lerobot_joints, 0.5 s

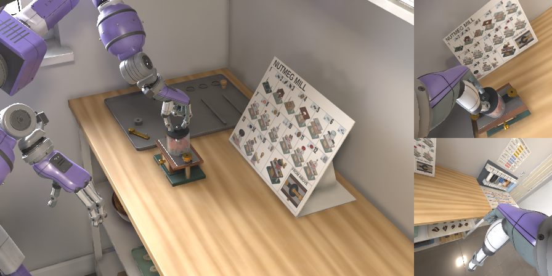R joints 96 51 -57 130 -121 100 -114, 457 -154 264, 0 0 -100, 100 0 0, 96, tips 15 -12 123, 21 106 124, 4 106 125, -13 107 122. L joints -9 128 1 121 55 -50 116, 448 395 148, 0 -2 -100, -71 -71 1, 11, tips 14 -29 124, 15 -66 125, 6 -45 63, -10 -43 56. Torso joints 466. Base. Camera 1096 -1062 1120, -30 79 -54, 93 36 0
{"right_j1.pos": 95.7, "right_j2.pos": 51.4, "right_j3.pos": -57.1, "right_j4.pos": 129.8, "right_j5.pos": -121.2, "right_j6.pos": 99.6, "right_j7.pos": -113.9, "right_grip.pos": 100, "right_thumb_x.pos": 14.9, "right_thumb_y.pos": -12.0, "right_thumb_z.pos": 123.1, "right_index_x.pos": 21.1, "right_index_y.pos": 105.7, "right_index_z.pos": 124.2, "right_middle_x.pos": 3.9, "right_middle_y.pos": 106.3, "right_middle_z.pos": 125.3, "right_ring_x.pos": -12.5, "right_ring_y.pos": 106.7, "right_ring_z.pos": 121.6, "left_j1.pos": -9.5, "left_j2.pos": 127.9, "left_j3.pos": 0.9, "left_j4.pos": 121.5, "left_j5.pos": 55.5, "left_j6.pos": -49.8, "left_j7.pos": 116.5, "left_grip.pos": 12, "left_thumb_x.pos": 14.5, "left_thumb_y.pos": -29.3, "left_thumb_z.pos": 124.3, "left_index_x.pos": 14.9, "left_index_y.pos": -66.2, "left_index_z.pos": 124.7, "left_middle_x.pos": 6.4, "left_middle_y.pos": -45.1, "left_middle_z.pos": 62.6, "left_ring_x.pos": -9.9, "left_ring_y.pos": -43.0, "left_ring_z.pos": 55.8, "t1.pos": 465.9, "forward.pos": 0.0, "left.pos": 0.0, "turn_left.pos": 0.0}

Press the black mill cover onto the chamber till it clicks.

{"right_j1.pos": 95.7, "right_j2.pos": 51.5, "right_j3.pos": -57.1, "right_j4.pos": 129.8, "right_j5.pos": -121.2, "right_j6.pos": 99.6, "right_j7.pos": -113.9, "right_grip.pos": 100, "right_thumb_x.pos": 14.9, "right_thumb_y.pos": -12.0, "right_thumb_z.pos": 123.1, "right_index_x.pos": 21.1, "right_index_y.pos": 105.6, "right_index_z.pos": 124.3, "right_middle_x.pos": 3.9, "right_middle_y.pos": 106.3, "right_middle_z.pos": 125.3, "right_ring_x.pos": -12.6, "right_ring_y.pos": 106.7, "right_ring_z.pos": 121.6, "left_j1.pos": -10.7, "left_j2.pos": 127.2, "left_j3.pos": 1.0, "left_j4.pos": 120.7, "left_j5.pos": 54.2, "left_j6.pos": -49.5, "left_j7.pos": 116.8, "left_grip.pos": 0, "left_thumb_x.pos": 14.4, "left_thumb_y.pos": -39.3, "left_thumb_z.pos": 122.0, "left_index_x.pos": 17.2, "left_index_y.pos": -56.6, "left_index_z.pos": 122.1, "left_middle_x.pos": 6.5, "left_middle_y.pos": -44.3, "left_middle_z.pos": 63.1, "left_ring_x.pos": -9.9, "left_ring_y.pos": -43.0, "left_ring_z.pos": 55.8, "t1.pos": 465.9, "forward.pos": 0.0, "left.pos": 0.3, "turn_left.pos": 0.0}
